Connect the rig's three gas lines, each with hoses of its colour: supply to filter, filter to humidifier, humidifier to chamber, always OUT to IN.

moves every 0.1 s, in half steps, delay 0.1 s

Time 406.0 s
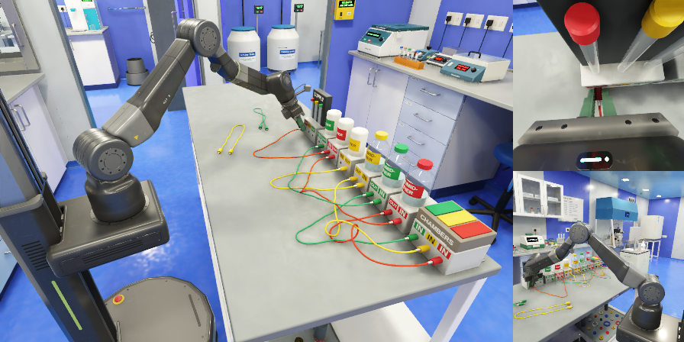C532 R548627544546588512526499404013e457529491

R510496501503500497500
R497498497502500501500
R495498496
R495498495500500500500
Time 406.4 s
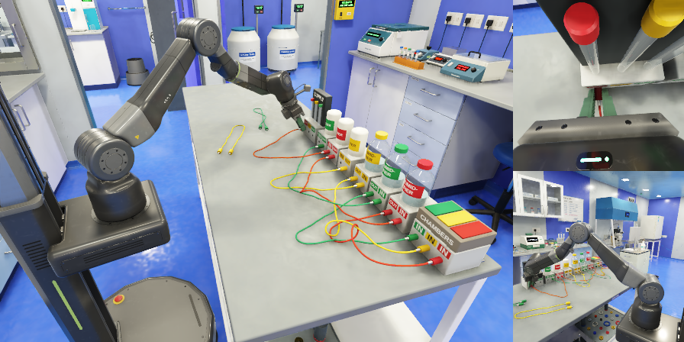C532 R548627544546588512526500404012e457528491

R497498495
hold
R497498495499500502514
hold
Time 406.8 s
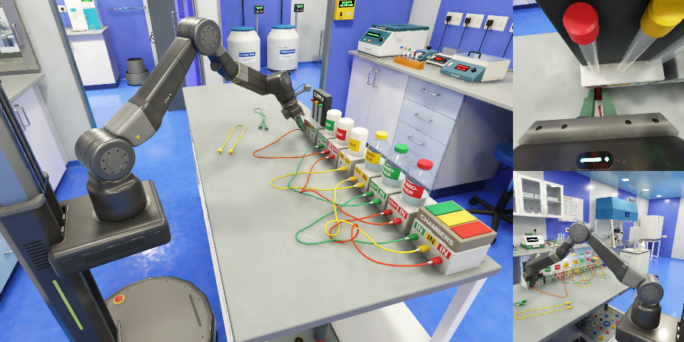C532 R548627544546588513527500404012e457528491

hold
R495498496
R496494499
R490478497
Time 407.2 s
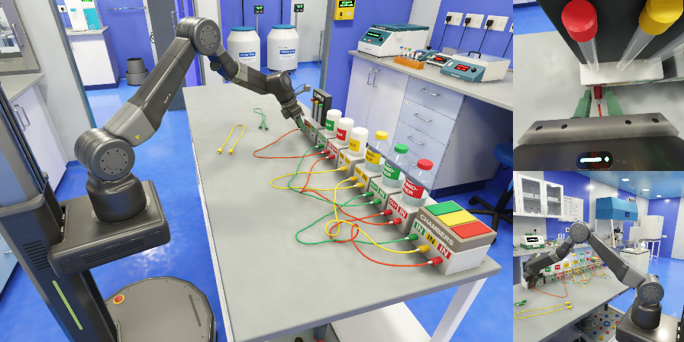C532 R547627543545588512527500404026e457527490

R481458495500504500500
R466446497500520500500
R454450502499538502500
R451468513499556502500
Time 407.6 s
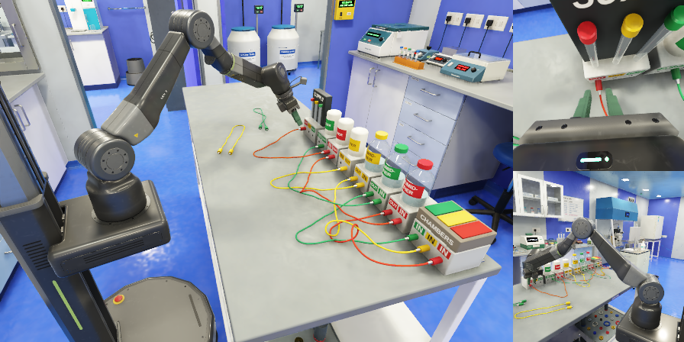C532 R542618543546589508516500401026e452523489

R451486518499568504500
R451496520501572504500
R451498520501574502500
R448500521501574502500
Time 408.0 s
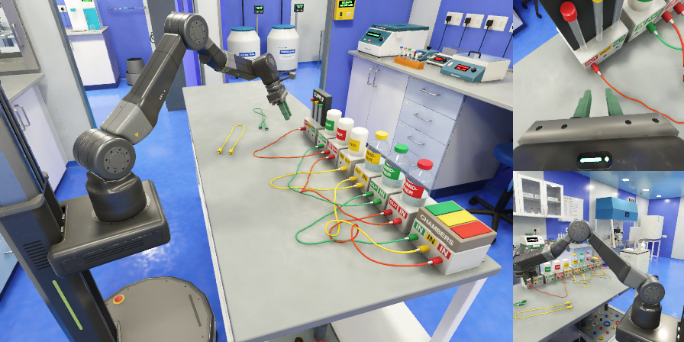C532 R531615548542590485466500406026e447525496

R448500523503574503500
R448498521503574503500
R448498521503572503500
R450502521503568503500
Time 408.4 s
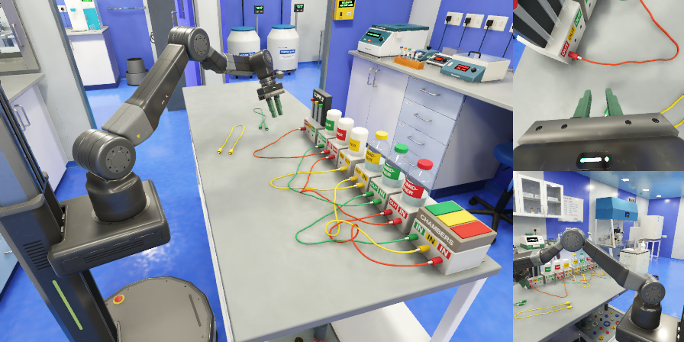C532 R520616553526591467421500438026e446535505

R454504523501564502500
R462512518502552501500
R471520513502538501500
R482518503502524501500
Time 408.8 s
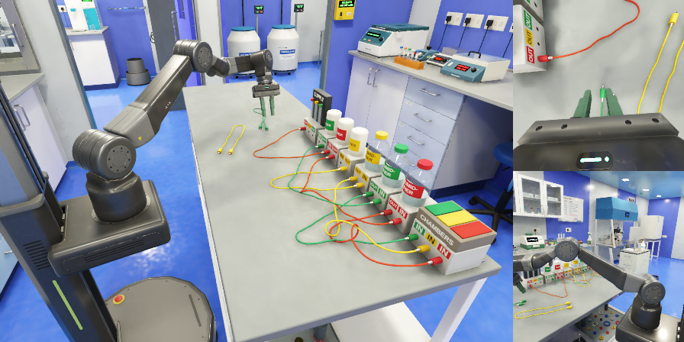C532 R511618558509592461403500477026e447545511

R494516500
R499510498500502500500
R499506498
hold
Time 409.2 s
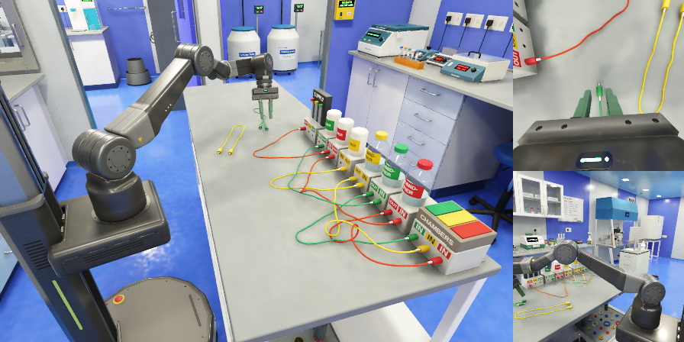C532 R510621559506592461401500485026e447549513

R499498498502500501500
hold
hold
R499512496494502498493
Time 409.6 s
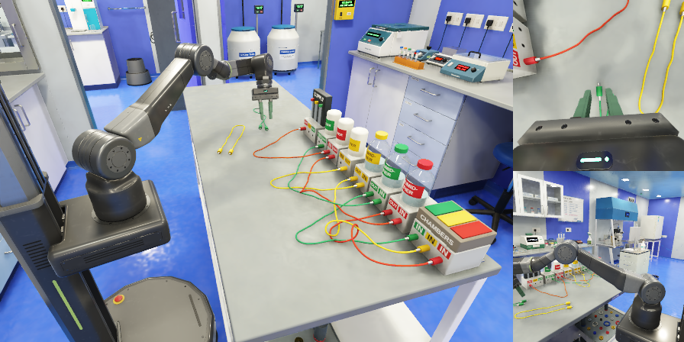C532 R509621559506592461401500485026e447548513

R499526496488504497500
R499536496488504499500
R499536496492504500500
R497530495496502499500
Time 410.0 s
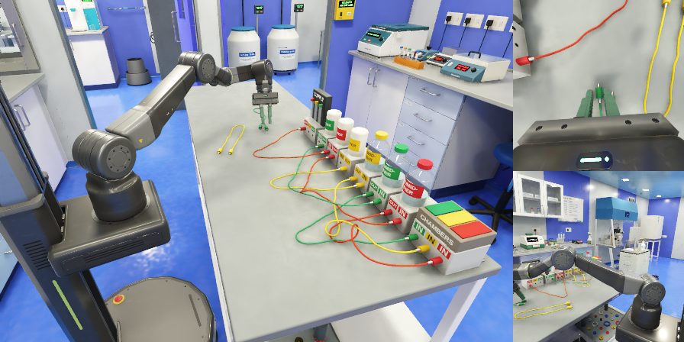C532 R510628558505589455401500488019e448555515

R499522498498500499500
R499512498
R499506498
hold
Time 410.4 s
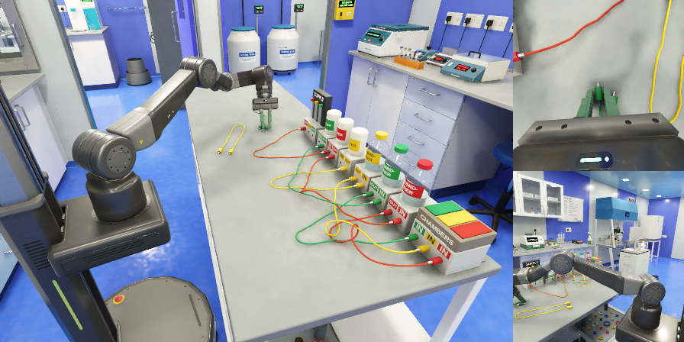C532 R509632558505588453401500488019e448560517

hold
R499498498500500500480
hold
hold
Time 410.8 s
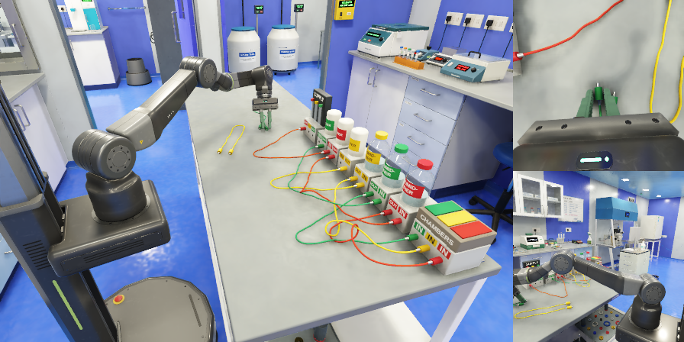C532 R509632558505588453401500488019e448560517

hold
hold
hold
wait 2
R499476498
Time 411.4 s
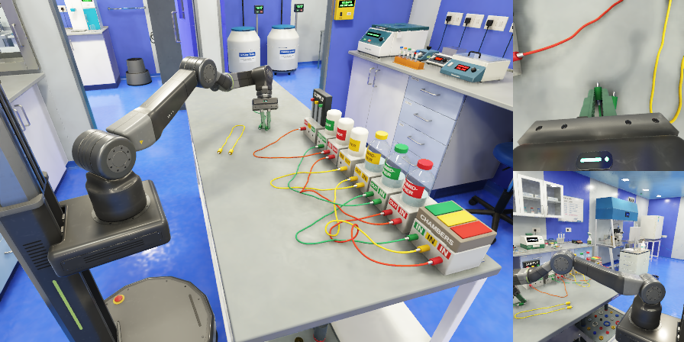C532 R509632558505588453401500488012e448560517

R501454496
R504432493501496498500
R509422484500488500500
R523428461500466500500
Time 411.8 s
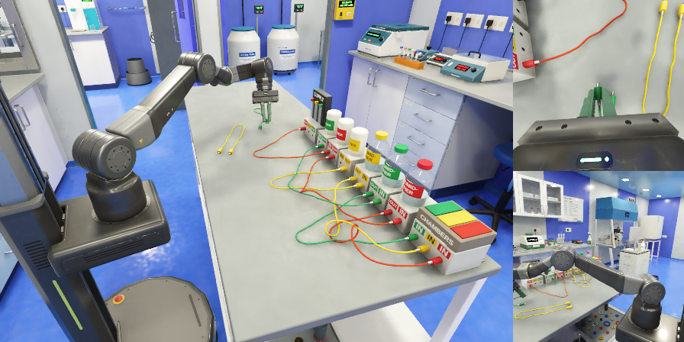C532 R510622558507588453401500486012e448556516

R541448437500446500500
R548470426500436500500
R550488427500432500500
R549496429500430500500
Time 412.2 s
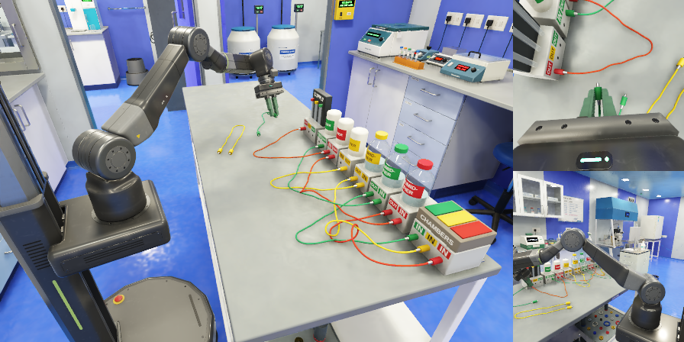C532 R519613545525588460415500447012e446535505

R549496429502432501500
R549496429502432501500
R547496428500432500500
R547496430500432500500
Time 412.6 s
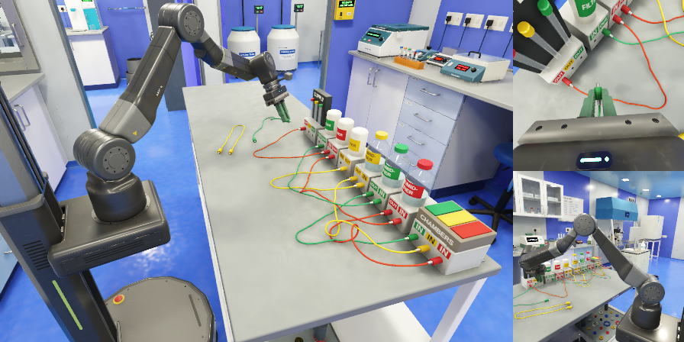C532 R530612529541588478453500412012e445518490

R546496432500432500500
R543500435500434500500
R542508439500438500500
R541524451500448500500
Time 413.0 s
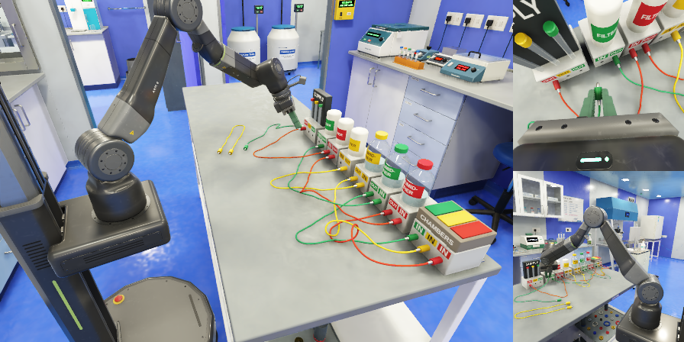C532 R540612515547588500502500400013e448510476

R536538467501462498500
R524540482500478500500
R514534494500490500500
R507520498
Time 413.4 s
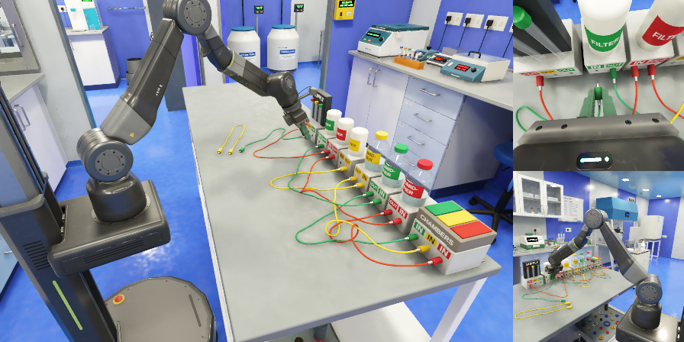C532 R547620509545588512526500403013e454511471

R502510501
R500504500
hold
hold
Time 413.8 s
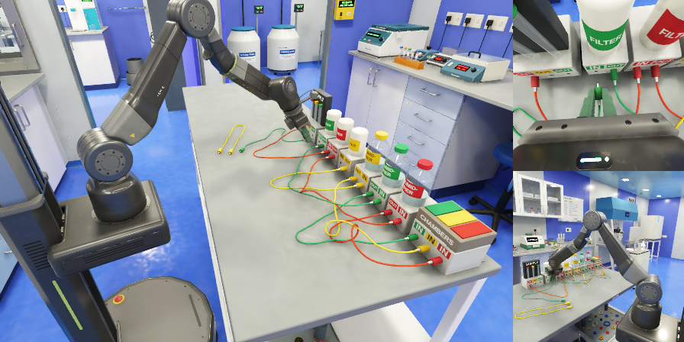C532 R548623509545588512526500404013e456513472

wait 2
R508502502
R517504505
R519508505
R515510504
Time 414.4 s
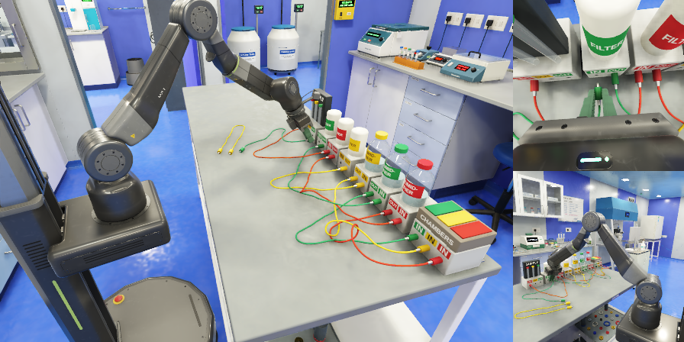C532 R551624510545588512526500404013e458515473

R512512503
R508510500
R506508500
R506504500
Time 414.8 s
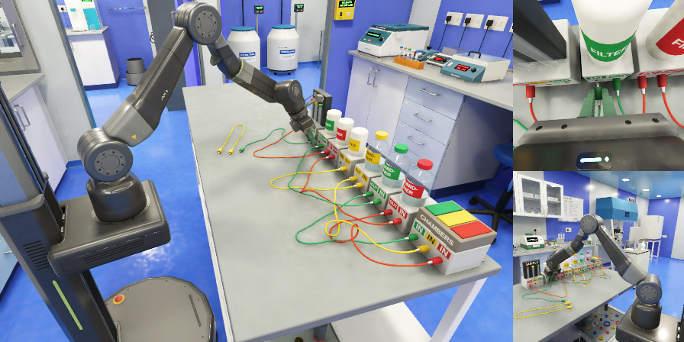C532 R553626510545588512526500404013e460518474

R508500502
R510498503501500498500
R510496503
R514496502501500496500
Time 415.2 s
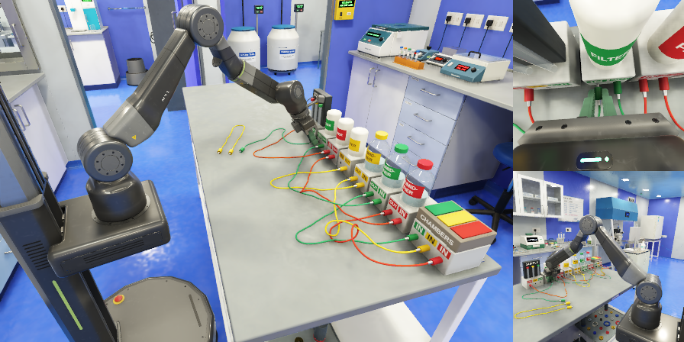C532 R555627511545588512526500403013e461519474

R518496503502500494500
R522496504
R524498505504500495500
R528496506504500493500
